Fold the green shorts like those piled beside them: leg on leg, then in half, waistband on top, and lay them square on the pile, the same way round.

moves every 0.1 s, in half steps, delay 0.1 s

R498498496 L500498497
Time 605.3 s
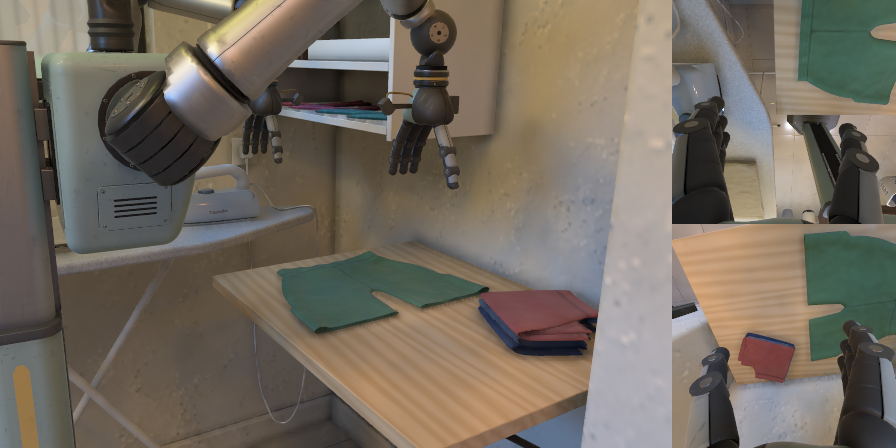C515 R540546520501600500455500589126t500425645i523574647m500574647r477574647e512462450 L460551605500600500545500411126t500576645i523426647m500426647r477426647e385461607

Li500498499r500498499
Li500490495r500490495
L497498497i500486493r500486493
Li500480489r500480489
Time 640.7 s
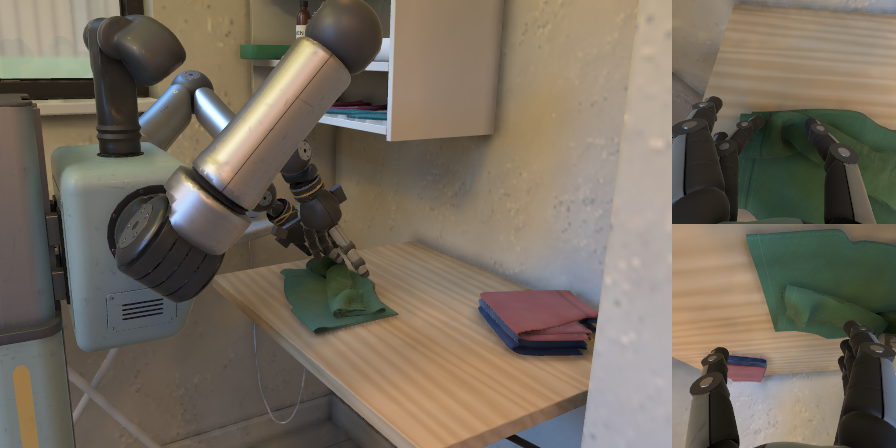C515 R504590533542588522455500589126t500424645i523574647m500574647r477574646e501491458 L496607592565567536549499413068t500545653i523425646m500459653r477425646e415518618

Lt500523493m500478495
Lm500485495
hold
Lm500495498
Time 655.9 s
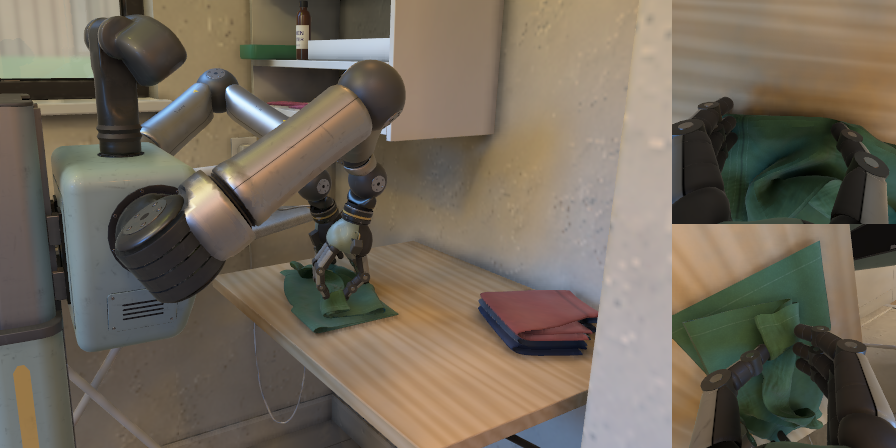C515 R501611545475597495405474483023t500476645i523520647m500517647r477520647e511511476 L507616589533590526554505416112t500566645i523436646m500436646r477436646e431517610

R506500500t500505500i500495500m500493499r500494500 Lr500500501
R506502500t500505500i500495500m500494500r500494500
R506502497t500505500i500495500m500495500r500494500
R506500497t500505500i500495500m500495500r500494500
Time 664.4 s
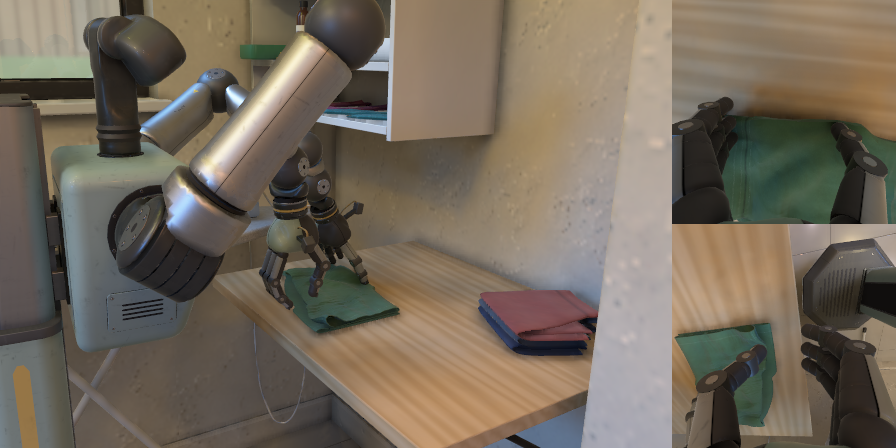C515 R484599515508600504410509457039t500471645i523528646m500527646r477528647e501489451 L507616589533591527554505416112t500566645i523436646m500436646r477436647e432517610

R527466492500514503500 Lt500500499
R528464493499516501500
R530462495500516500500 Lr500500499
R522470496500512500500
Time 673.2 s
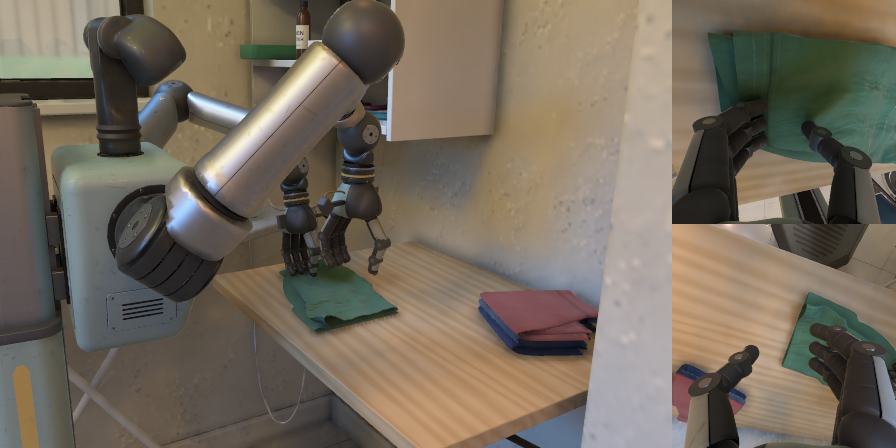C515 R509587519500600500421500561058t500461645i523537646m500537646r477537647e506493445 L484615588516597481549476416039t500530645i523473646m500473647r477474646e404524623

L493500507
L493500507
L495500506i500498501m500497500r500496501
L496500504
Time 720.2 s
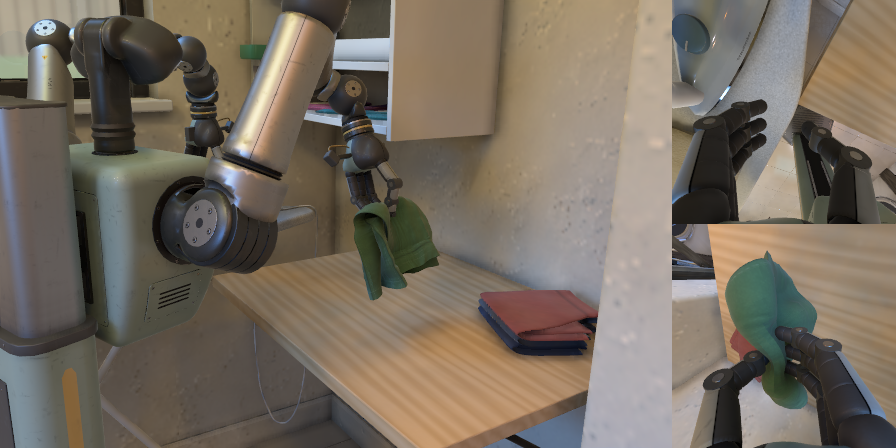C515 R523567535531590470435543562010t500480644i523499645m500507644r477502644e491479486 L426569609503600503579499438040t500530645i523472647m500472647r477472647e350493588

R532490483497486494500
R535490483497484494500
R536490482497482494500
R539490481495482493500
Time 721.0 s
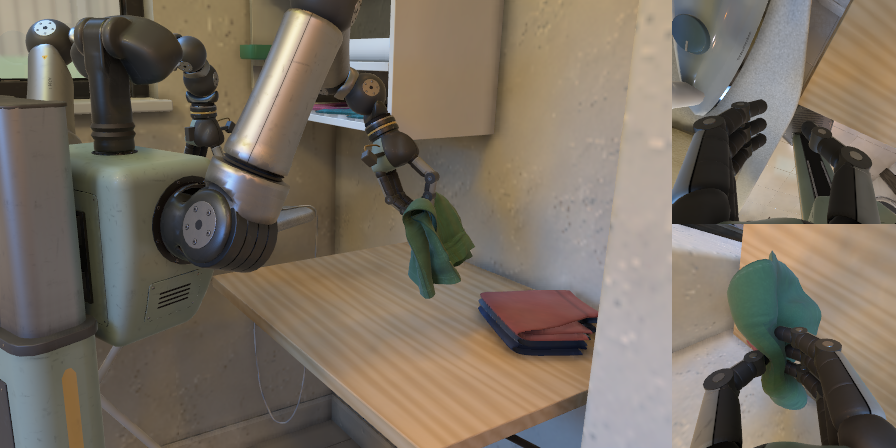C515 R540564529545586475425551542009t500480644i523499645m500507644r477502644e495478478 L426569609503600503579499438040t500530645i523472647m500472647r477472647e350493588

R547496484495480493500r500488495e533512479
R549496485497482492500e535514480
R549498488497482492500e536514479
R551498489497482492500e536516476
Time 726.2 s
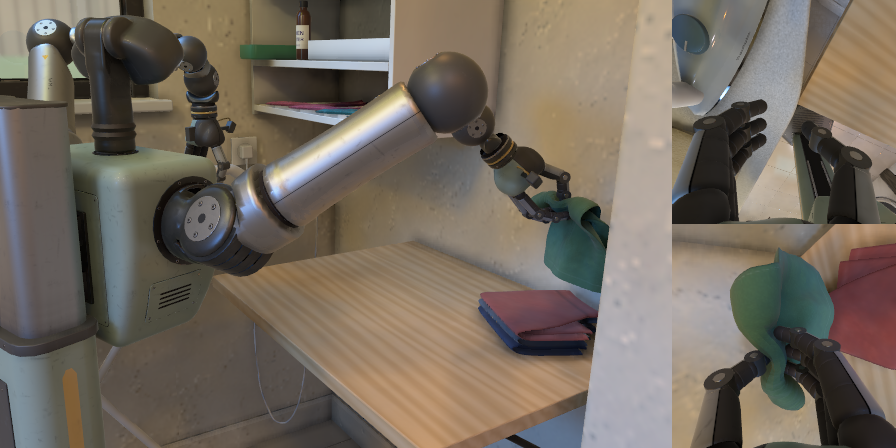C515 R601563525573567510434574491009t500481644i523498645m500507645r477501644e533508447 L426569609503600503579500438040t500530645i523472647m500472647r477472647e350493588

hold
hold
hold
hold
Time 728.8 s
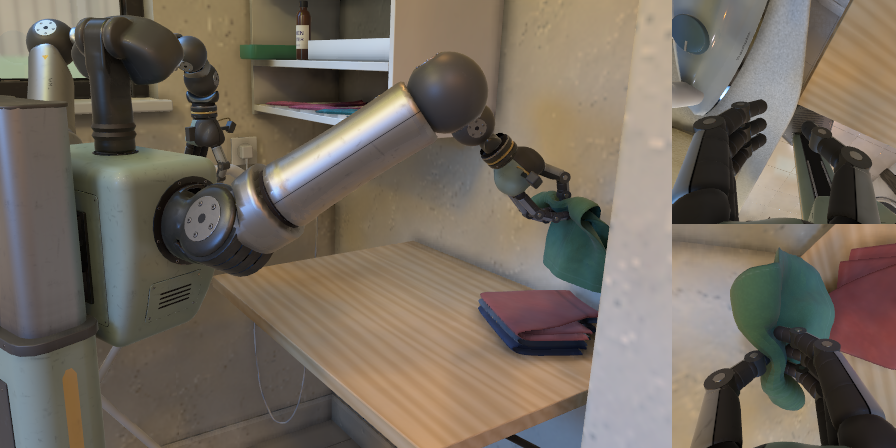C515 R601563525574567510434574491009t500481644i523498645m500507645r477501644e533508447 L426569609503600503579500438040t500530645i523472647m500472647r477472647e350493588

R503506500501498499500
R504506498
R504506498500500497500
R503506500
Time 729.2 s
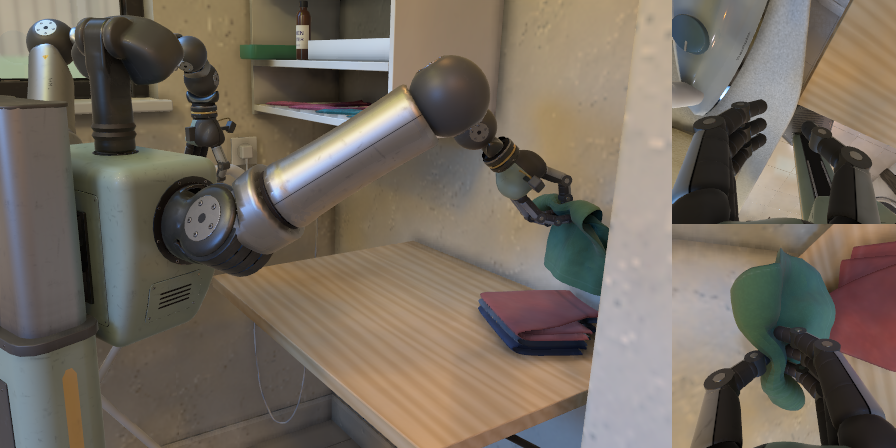C515 R602565525574567511434574491009t500481644i523498645m500507645r477501644e534509447 L426569609503600503579500438040t500530645i523472647m500472647r477472647e350493588

R504508501
R504506501500498497500e509514502
R504506498e511518500
R504506498e511516502
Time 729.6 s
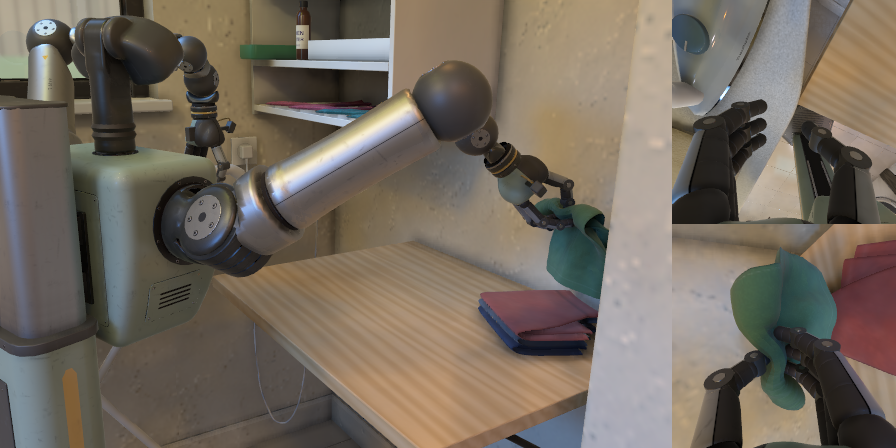C515 R603567525575566511435575490009t500481644i523498645m500507645r477501644e535511447 L426570609503600503579500438040t500530645i523472647m500472647r477472647e350493588

R503506500501500499500r500489494e509512505
R503506500
R504506501500500497500
R506506500
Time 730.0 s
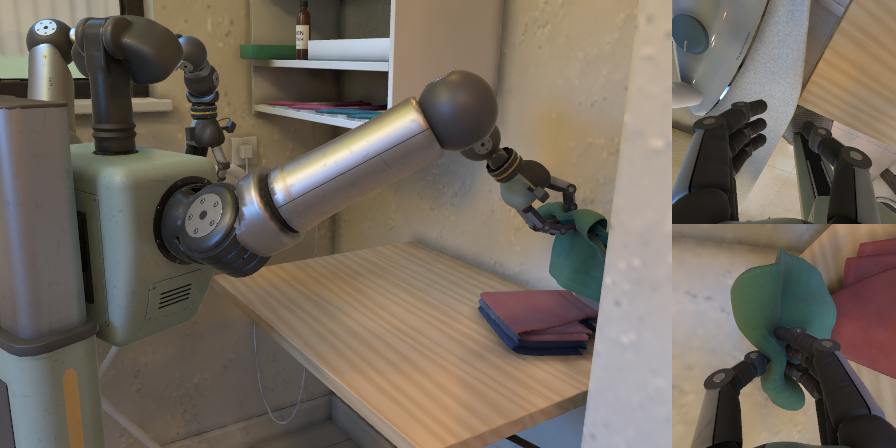C515 R605569525575565511435576491009t500481644i523498645m500507645r477501644e536513447 L426569609503600503579500438040t500530645i523472647m500472647r477472647e350493588

R504506498
R503506500
R503506500500500497500
R503506500
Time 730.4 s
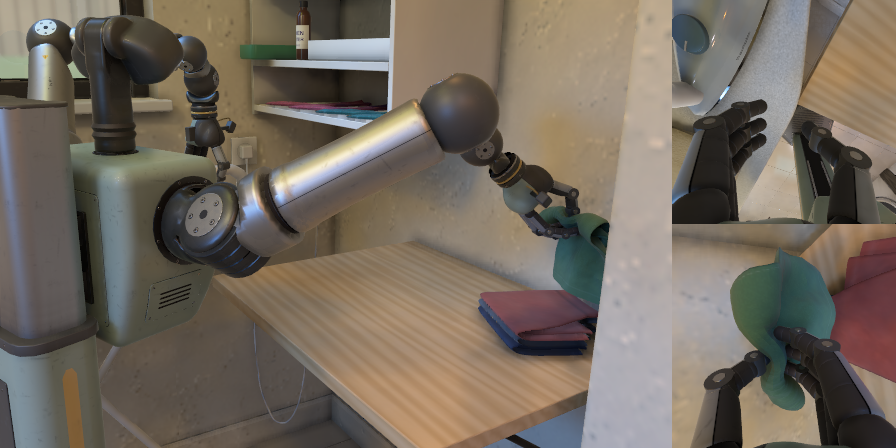C515 R606571526575565511436576491009t500481644i523498645m500507645r477501644e537514447 L426569609503600503579500438040t500530645i523472647m500472647r477472647e350493588

R503508500500498497500e507514501
R506508500e510518498
R506506500e509516502
R503506500501500499500e507512504
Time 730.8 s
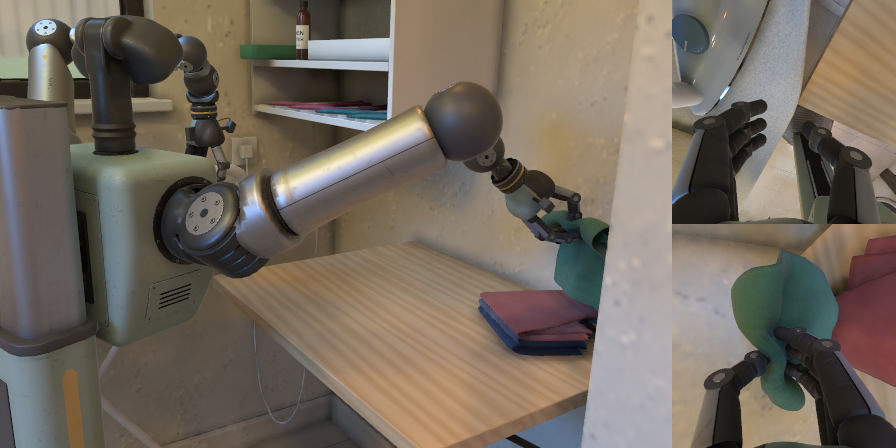C515 R608573526576564511437577491009t500481644i523498645m500507645r477501644e538517447 L426569609503600503579500438040t500530645i523472647m500472647r477472647e350493588

R503506500
R503506500500500497500
R504506498500500497500
R504506501
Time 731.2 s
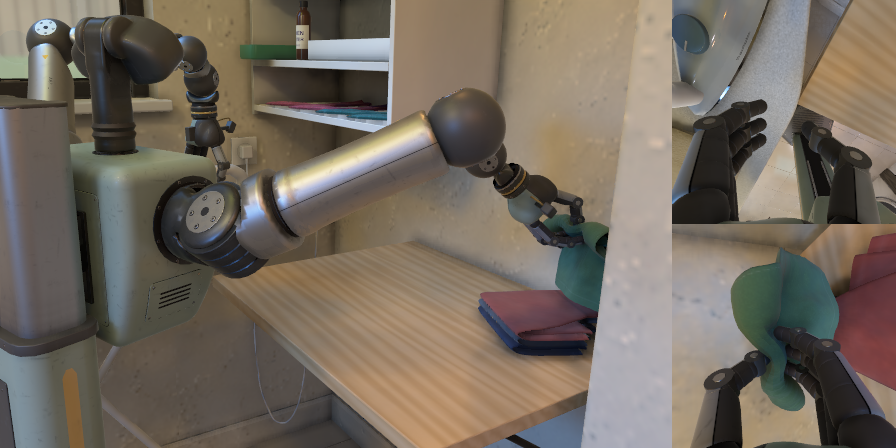C515 R609575526577563511438578491009t500481644i523498645m500507645r477501644e539519447 L426569609503600503579500438040t500530645i523472647m500472647r477472647e350493588

R504506501
R503506500500498497500e506514503
R504506498e507516501
R504508498500500497500e507514504
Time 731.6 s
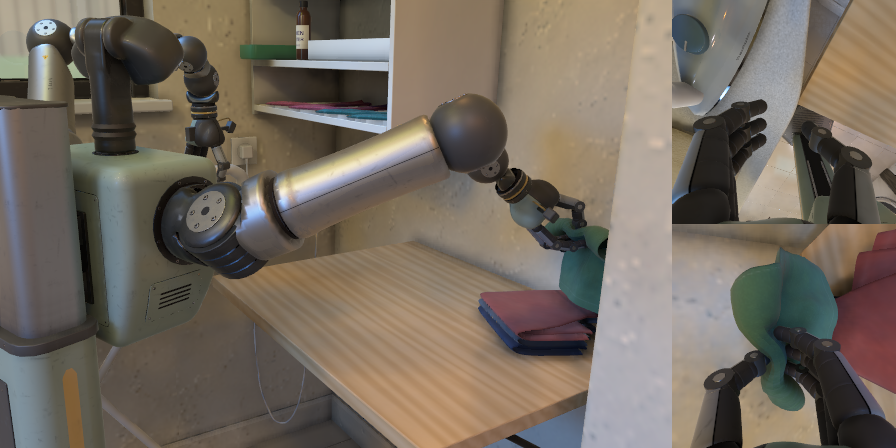C515 R610577526577562511438578491009t500481644i523498645m500507645r477501644e540520447 L426570609503600503579500438040t500530645i523472647m500472647r477472647e350493588

R504506501e507512504
R503504500
R500500500
hold
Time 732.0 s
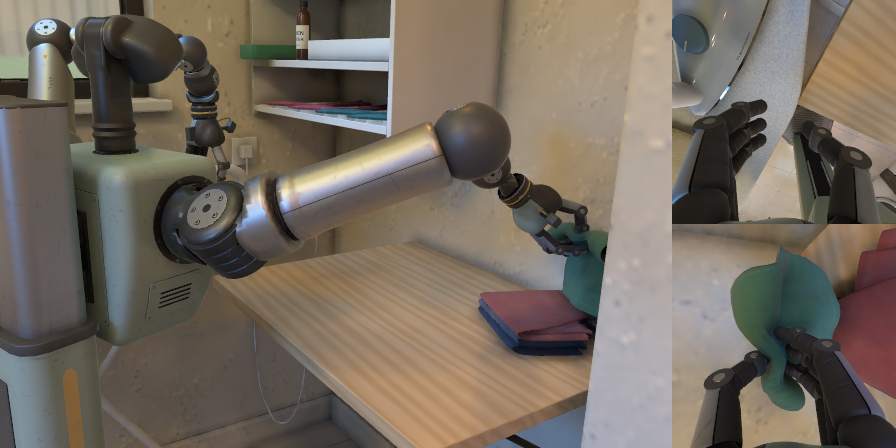C515 R612579526578562511439579491009t500481644i523498645m500507645r477501644e541523447 L426569609503600503579500438040t500530645i523472647m500472647r477472647e350492588

hold
hold
hold
hold
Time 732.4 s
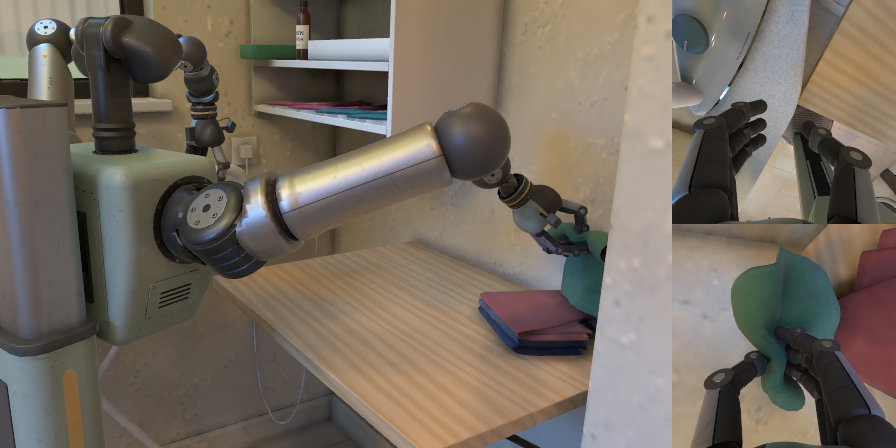C515 R612579526578562511439579491009t500481644i523498645m500507645r477501644e541523447 L426569609503600503579500438040t500530645i523472647m500472647r477472647e350492588

hold
hold
hold
hold
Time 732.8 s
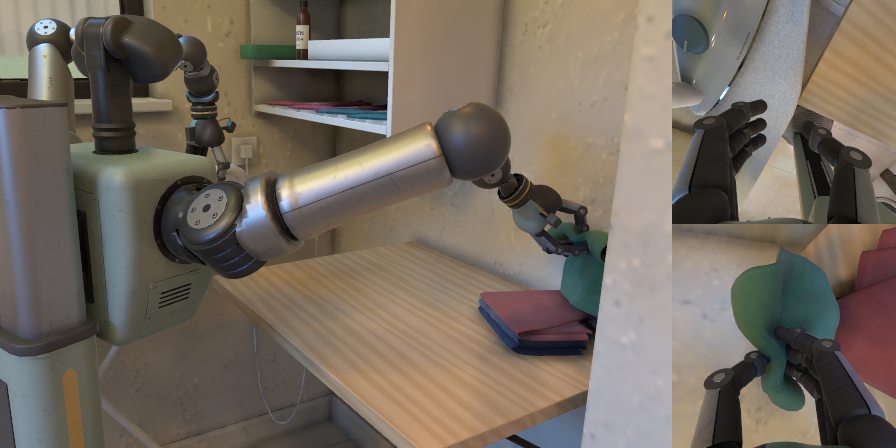C515 R612579526578562511439579491009t500481644i523498645m500507645r477501644e541523447 L426569609503600503579500438040t500530645i523472647m500472647r477472647e350492588

hold
hold
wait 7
R496498499
R493502499
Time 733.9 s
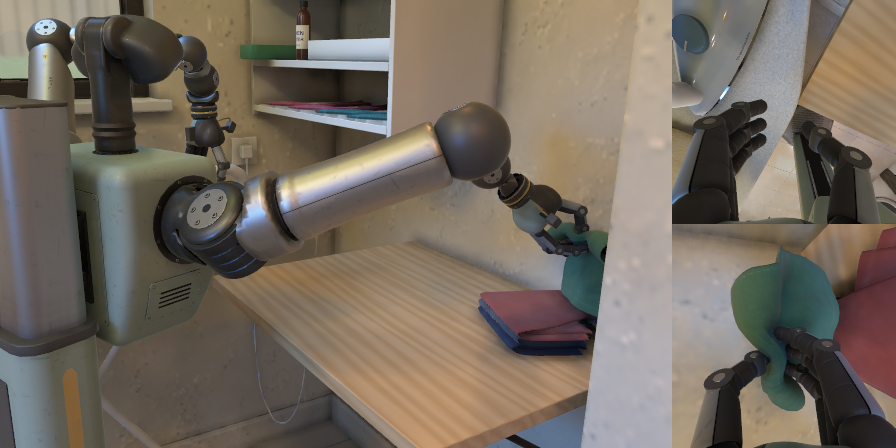C515 R612579526578562511439579491009t500481644i523498645m500507645r477501644e541523447 L426569609503600503579500438040t500530645i523472647m500472647r477472647e350492588

R491506498
R491508498
R491506498
R490506499
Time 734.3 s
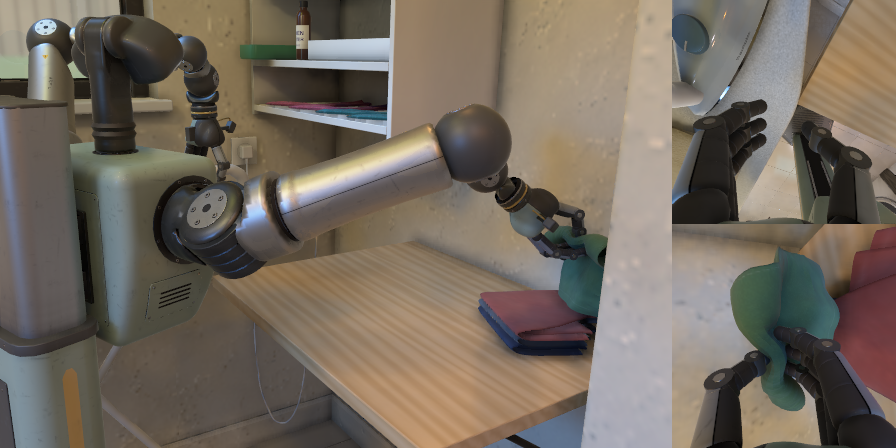C515 R611581526578562511439579491009t500481644i523498645m500507645r477501644e541524447 L426569609503600503579500438040t500530645i523472647m500472647r477472647e350492588

R490506499
R490506499
R490506499
R489506498
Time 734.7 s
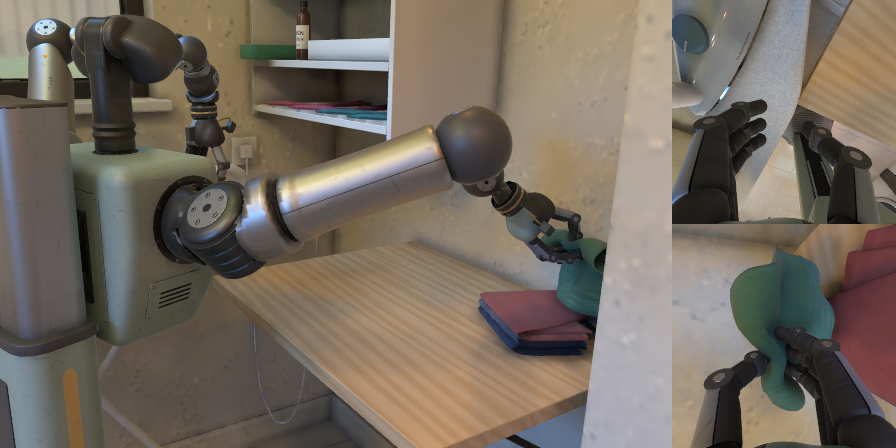C515 R609583526578562511439579491009t500481644i523498645m500507645r477501644e542524447 L426569609503600503579500438040t500530645i523472647m500472647r477472647e350492588

R489504498
R489504498
R489502498
R489502498
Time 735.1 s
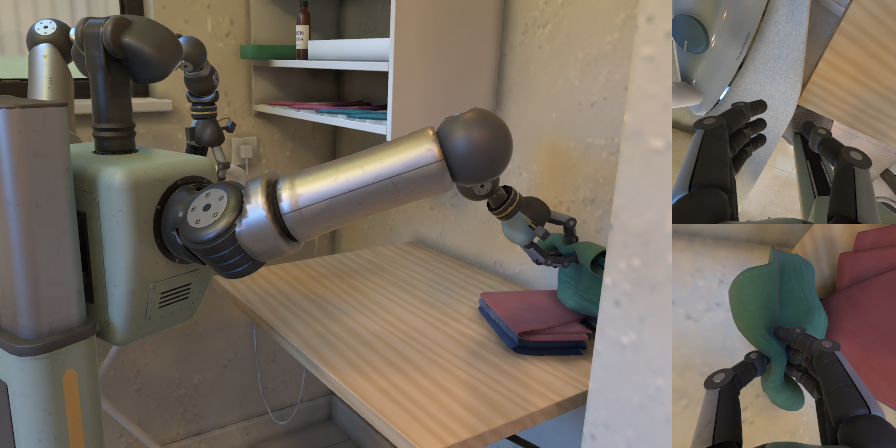C515 R607585526578562511439579491009t500481644i523498645m500507645r477501644e542525447 L426569609503600503579500438040t500530645i523472647m500472647r477472647e350492588

R489502498501500501500
R489504498
R489504498
R489504498
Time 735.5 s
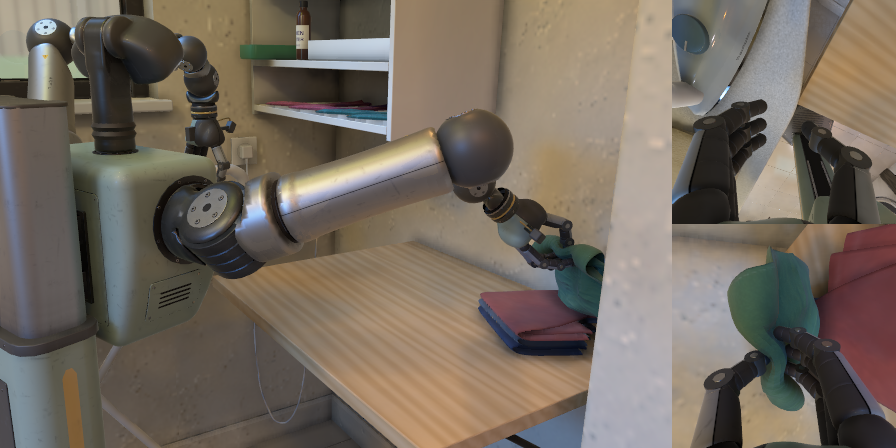C515 R605586526577562512438578492009t500481644i523498645m500507645r477501644e542525446 L426569609503600503579500438040t500530645i523472647m500472647r477472647e350492588

R489504498
R489504498499500501500
R487502496
R487502499
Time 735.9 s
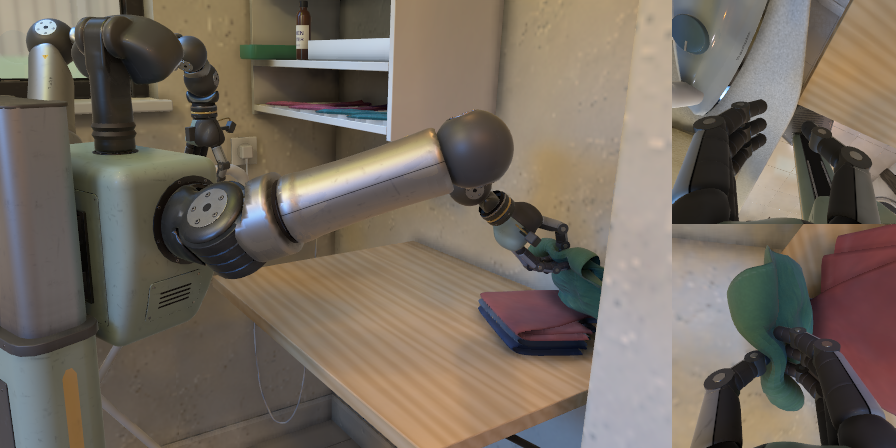C515 R603587525577563511438578491009t500481644i523498645m500507645r477501644e542525446 L426569609503600503579500438040t500530645i523472647m500472647r477472647e350492588

R489504498
R489504498499500501500
R489504498
R489504498
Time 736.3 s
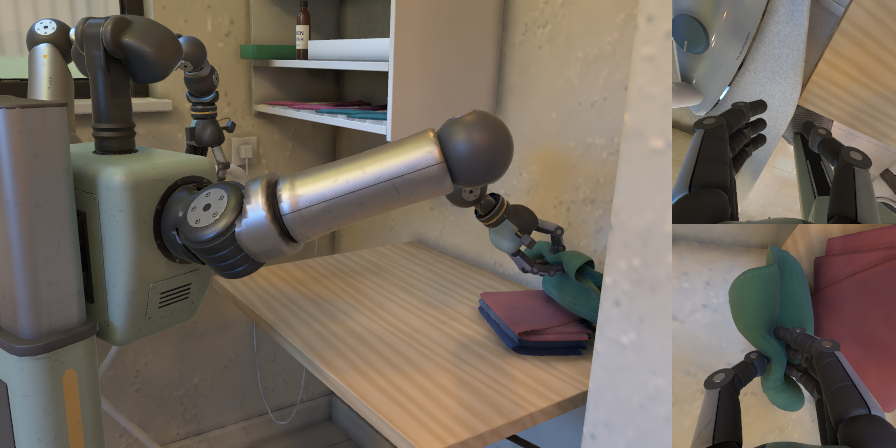C515 R601589525576564511437577491009t500481644i523498645m500507645r477501644e542525446 L426569609503600503579500438040t500530645i523472647m500472647r477472647e350492588

R489504498500500500500
R489504498500500503500
R489504498
R489504498
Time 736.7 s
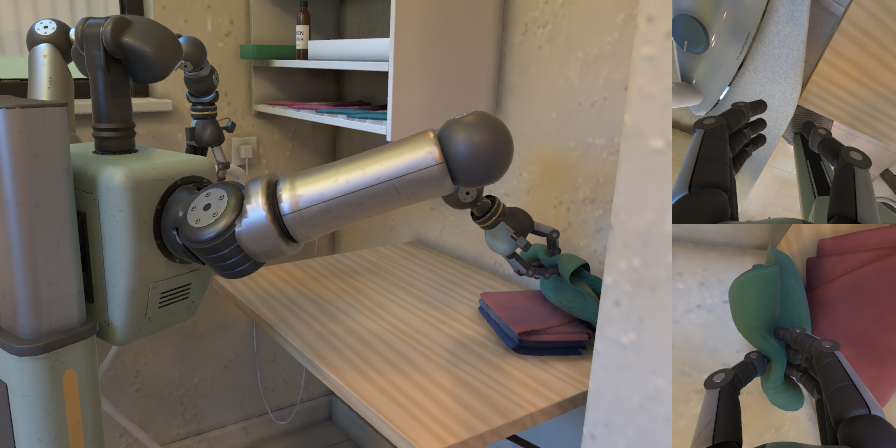C515 R599590525575565511436576491009t500481644i523498645m500507645r477501644e542526447 L426569609503600503579500438040t500530645i523472647m500472647r477472647e350492588

R489504498499498501500
R490504499
R490504499500500503500
R489504498
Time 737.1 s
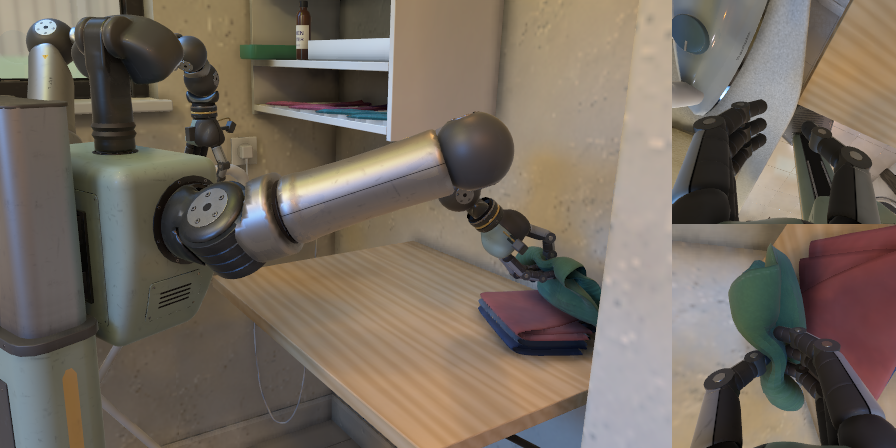C515 R597592524575566511435575490009t500481644i523498645m500507645r477501644e542526446 L426569609503600503579500438040t500530645i523472647m500472647r477472647e350492588

R489504498
hold
R496500499499500501500
hold
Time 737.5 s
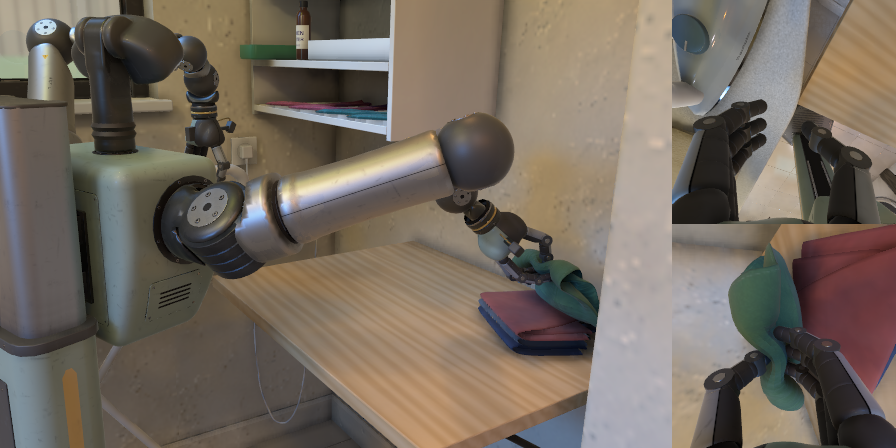C515 R596593524574566511434575491009t500481644i523498645m500508645r477501644e542526446 L426569609503600503579500438040t500530645i523472647m500472647r477472647e350492588

R499498499500500500500
hold
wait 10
R496500499
R491502498500500503500
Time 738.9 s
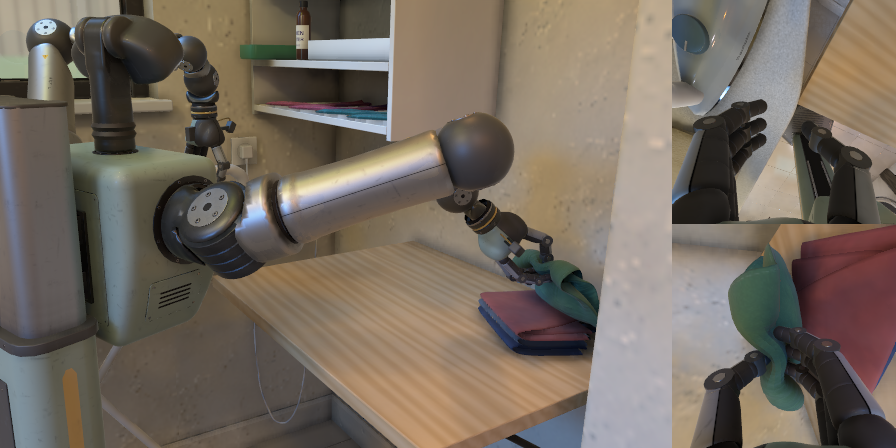C515 R596593524574567511434574491009t500481644i523498645m500508645r477501644e542526446 L426569609503600503579500438040t500530645i523472647m500472647r477472647e350492588

R490504499
R490504499500500503500
R491506498
R491506498500500503500
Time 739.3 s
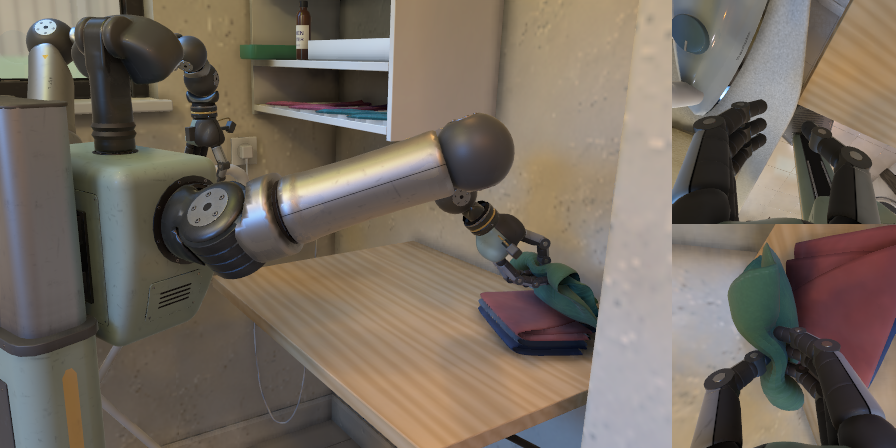C515 R594594524572569511432573491009t500481644i523498645m500508645r477501644e542526446 L426569609503600503579500438040t500530645i523472647m500472647r477472647e350492588

R491506498499500504500
R491506498499500504500
R491506498499500504500
R491506498499498504500
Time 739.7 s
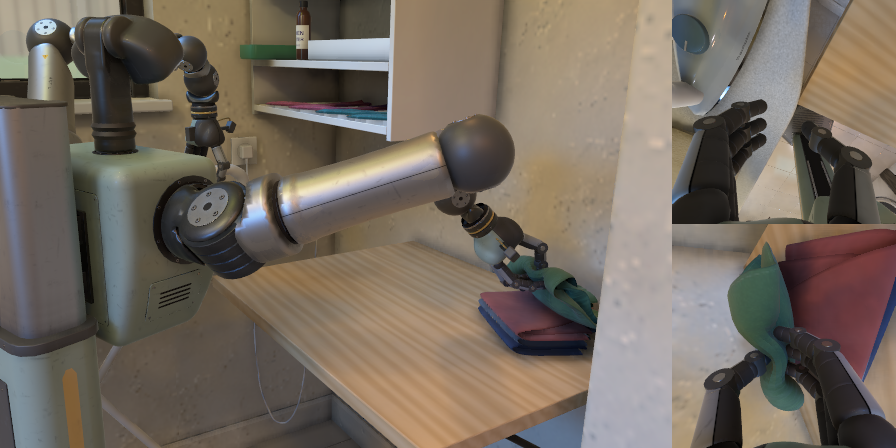C515 R593596524570571510430571490009t500481644i523498645m500508645r477501644e543527446 L426569609503600503579500438040t500530645i523472647m500472647r477472647e350492588

R493506499499498504500
R493506499499500504500
R493506499500500506500
R492508500500500506500
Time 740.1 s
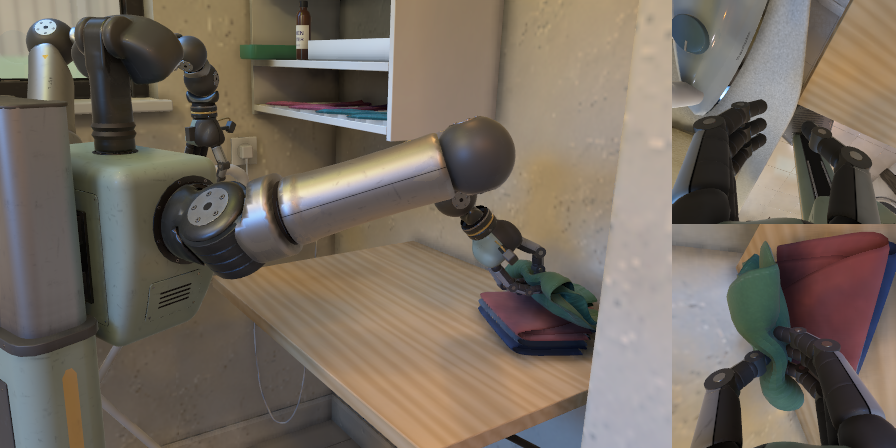C515 R591598523567573510428568490009t500481644i523498645m500508645r477501644e543527446 L426569609503600503579500438040t500530645i523472647m500472647r477472647e350492588

R493508499499500504500
R493508499497500506500e499494507
R493508499499500507500
R493506499499500507500
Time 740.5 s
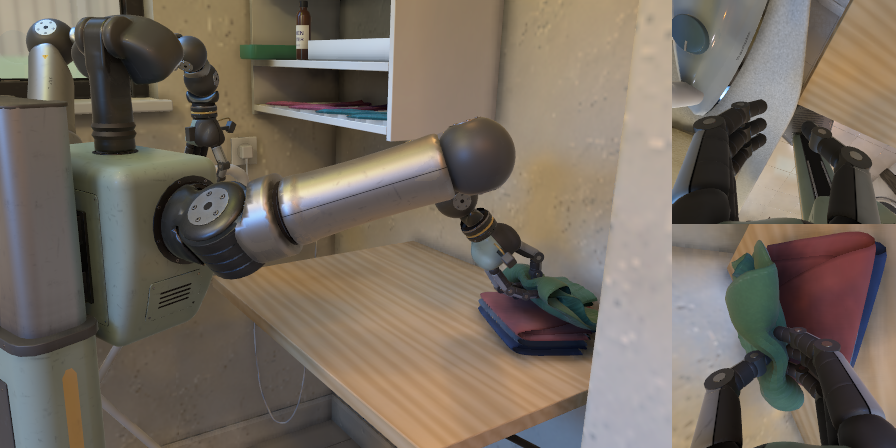C515 R590601523564576509424565489009t500481643i523498645m500508645r477501644e543527447 L426569609503600503579500438040t500530645i523472647m500472647r477472647e350493588

R494508497499500507500
R496506499499500507500
R496506499499500507500
R496504499
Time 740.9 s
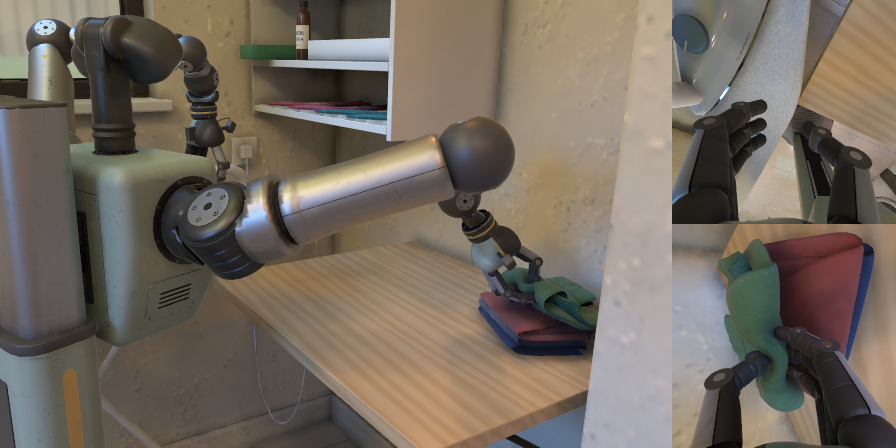C515 R589603523560580508421560489009t500481643i523498645m500508645r477501644e543527447 L426569609503600503579500438040t500530645i523472647m500472647r477472647e350493588

hold
hold
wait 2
R496498499
R493498499
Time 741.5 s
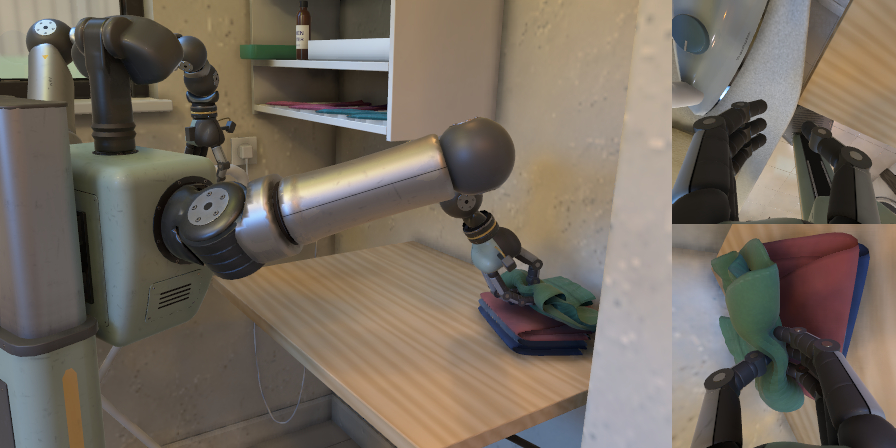C515 R589603523558581508420559489009t500481643i523498645m500508645r477501644e543528447 L426569609503600503579500438040t500530645i523472647m500472647r477472647e350493588

R489500498
R487500499501500501500
R487500499
R489500498
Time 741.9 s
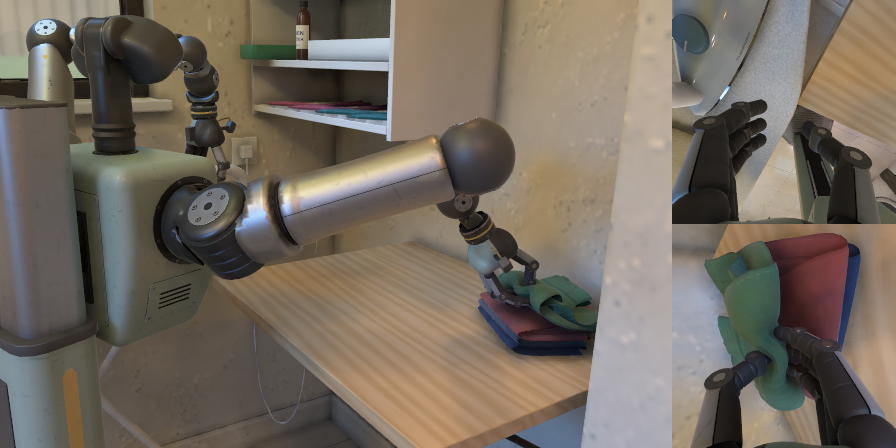C515 R587604523558581509420559489009t500481643i523498645m500508645r477501644e543528447 L426569609503600503579500438040t500530645i523472647m500472647r477472647e350493588

hold
R496498499
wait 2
Rt500516493
Rt500474502
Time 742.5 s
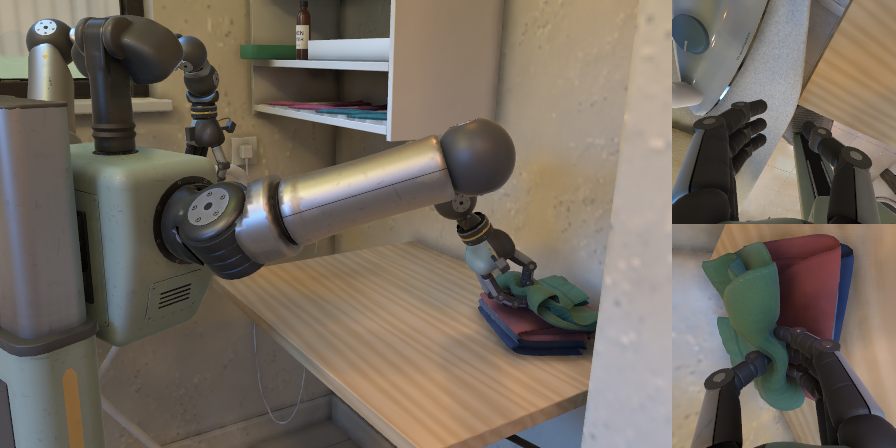C515 R586604523558581509420558489009t500481643i523498645m500508645r477501644e543528447 L426569609503600503579500438040t500530645i523472647m500472647r477472647e350493588

Rt500471503
Rt500471501
Rt500477499
Rt500482499r500498499
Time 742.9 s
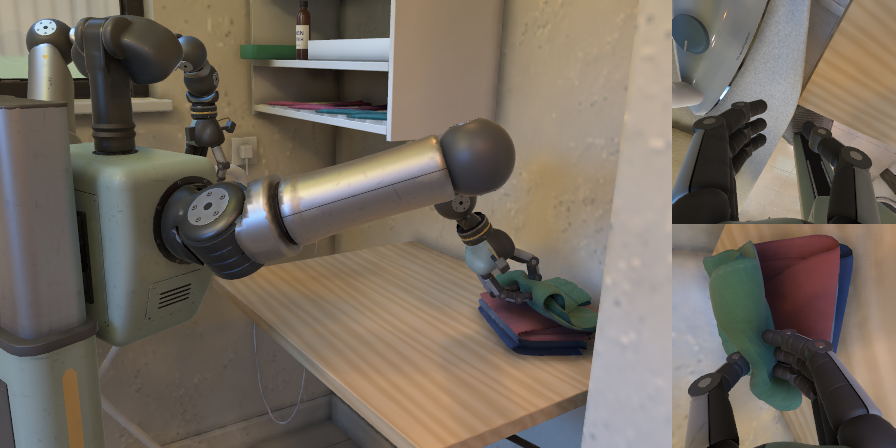C515 R586604523558581509420558489024t500454646i523486638m500495640r477491639e543528447 L426569609503600503579500438040t500530645i523472647m500472647r477472647e350493588

Rt500486499
hold
Ri500499500
hold
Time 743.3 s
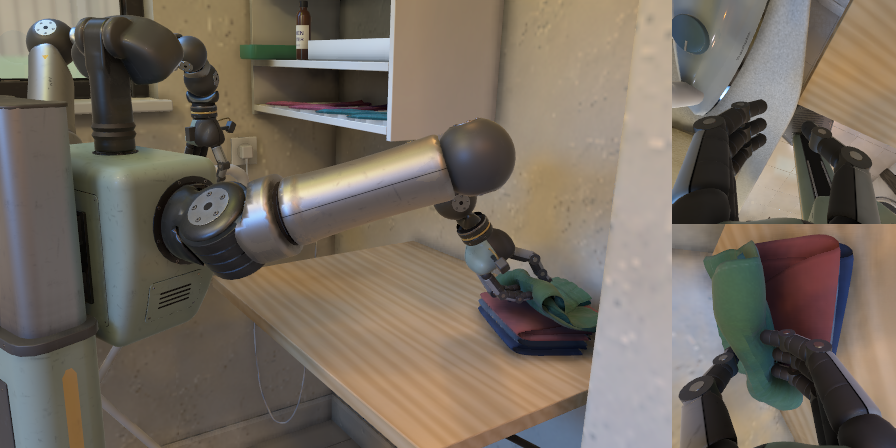C515 R586604523558581509420558489039t500438645i523485638m500495639r477490638e543528447 L426569609503600503579500438040t500530645i523472647m500472647r477472647e350493588

hold
Rt500499500
hold
R493498499
R487498499
R483498498
R481496496
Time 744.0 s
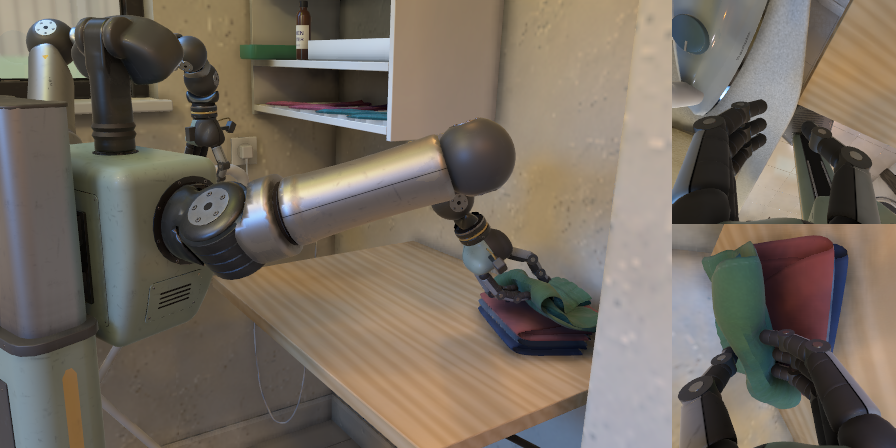C515 R584604523558581509420559489040t500437645i523484638m500495639r477490638e543528447 L426569609503600503579500438040t500530645i523472647m500472647r477472647e350493588

R477496495
R474498495499500499500
R472498495
R470498497
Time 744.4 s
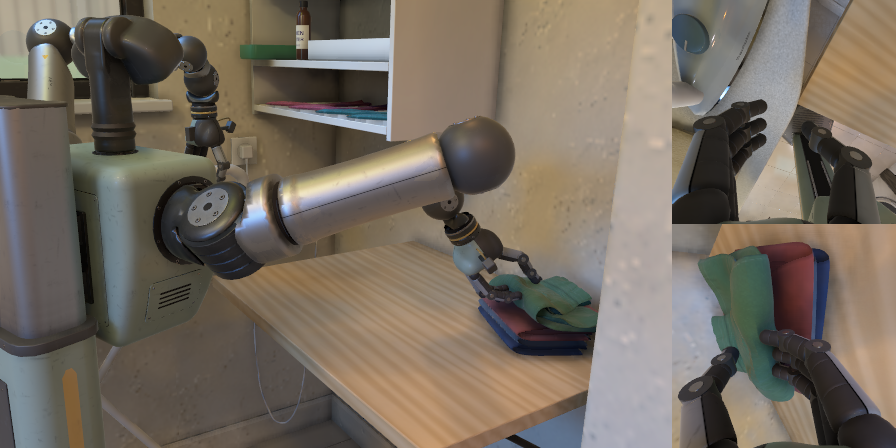C515 R580604522558581508420559489040t500437645i523484638m500495639r477490638e543527447 L426569609503600503579500438040t500530645i523472647m500472647r477472647e350493588

R469498496
R467496494
R467494494e495484506
R466494493e493480507
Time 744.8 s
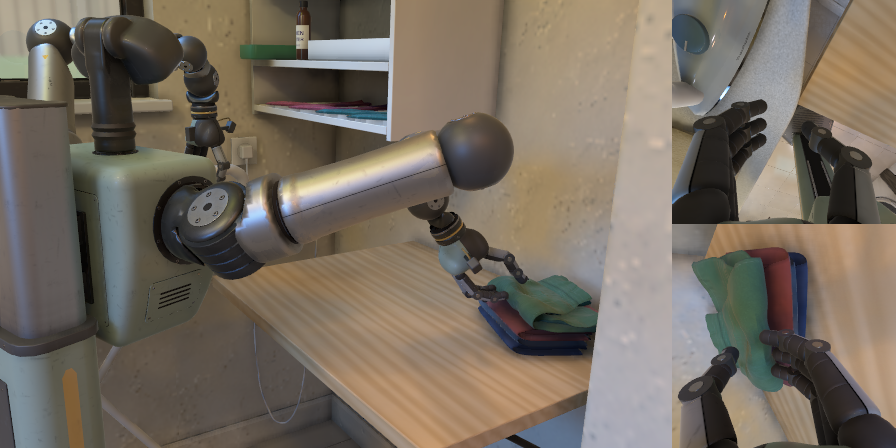C515 R573604521558581508420559489040t500437645i523484638m500495639r477490638e543526447 L426569609503600503579500438040t500530645i523472647m500472647r477472647e350493588

R466494493e492478509
R466492493e491476510
R469492493e490476507
R469490493e490476507
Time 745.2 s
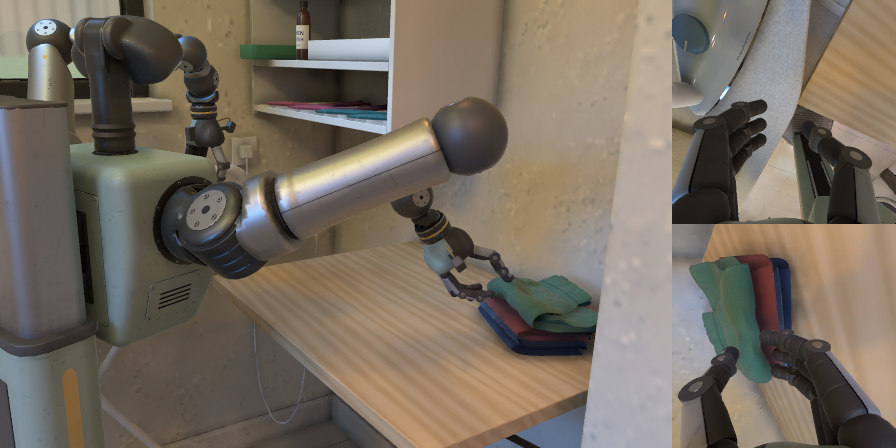C515 R566603520558581509420559489040t500437645i523484638m500495639r477490638e541522448 L426569609503600503579500438040t500530645i523472647m500472647r477472647e350493588

R471488493e490478505
R474486493e490478505
R476484494e487476505
R477482492e487476502
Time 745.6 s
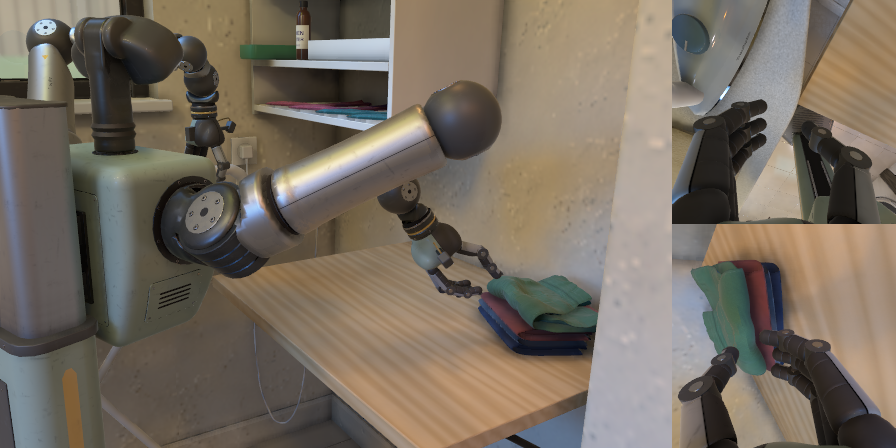C515 R560600519558581509420559489040t500437645i523484638m500495639r477490638e538517449 L426569609503600503579500438040t500530645i523472647m500472647r477472647e350493588

R480482492e489480500
R483484495e490482502
R486486495e490484502
R488486495
